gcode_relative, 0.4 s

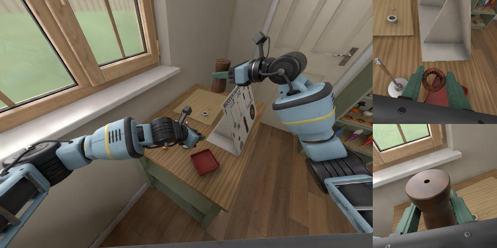R 655 -152 377, 71 62 -34, 66 -75 0, 46. L 539 -72 158, 47 -61 -64, -79 -61 0, 37. Base. Camera 182 -4 566, 72 -3 -69, -4 -100 0

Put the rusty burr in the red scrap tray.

T1 G91 G1 X0.0 Y0.0 Z0.0 A0.0 B0.0 C0.0 S36.3
T2 G91 G1 X-38.0 Y-27.8 Z-72.8 A0.1 B0.1 C-4.7 S0.5
